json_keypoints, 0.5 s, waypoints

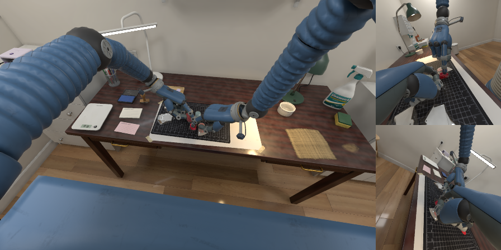R 639 -35 30, 13 5 -99, 43 90 10, 0, tips 56 124 151, 50 176 193, 9 64 103, -19 60 95. L 716 165 7, -26 -13 -96, -14 99 -10, 0, tips 56 -124 151, 50 -176 193, 9 -65 103, -18 -60 95. Camera 100 13 703, 64 9 -76, 15 -99 0
{"right": {"points": [624.1, -40.8, 148.9, 635.2, -44.3, 29.1, 643.7, -26.3, 31.0], "thumb": [55.6, 123.9, 150.9], "index": [49.6, 175.6, 192.9], "middle": [9.3, 64.2, 103.1], "ring": [-18.5, 59.9, 94.8]}, "left": {"points": [747.1, 181.1, 121.4, 714.2, 175.1, 5.7, 716.9, 155.4, 7.7], "thumb": [56.0, -123.7, 151.3], "index": [50.1, -175.7, 193.5], "middle": [9.3, -64.6, 103.1], "ring": [-17.9, -60.1, 95.2]}}

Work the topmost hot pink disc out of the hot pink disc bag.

{"right": {"points": [624.1, -40.6, 147.9, 635.0, -44.9, 28.1, 643.7, -26.9, 29.9], "thumb": [55.5, 123.9, 150.8], "index": [50.2, 174.9, 193.9], "middle": [9.3, 64.1, 104.2], "ring": [-18.5, 60.0, 94.7]}, "left": {"points": [746.3, 180.4, 120.9, 713.5, 175.7, 5.1, 716.1, 155.9, 6.9], "thumb": [56.0, -123.9, 151.1], "index": [48.9, -173.8, 194.1], "middle": [9.4, -64.6, 103.0], "ring": [-17.9, -60.2, 95.0]}}
